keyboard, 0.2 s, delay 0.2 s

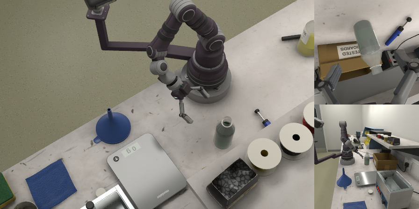R 97 1156 653, 62 72 -31, 55 -11 83, 84. Camera 1292, -2 86 50, 100 2 0

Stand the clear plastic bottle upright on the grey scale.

> d8 f8 s7 k4 q3 l4
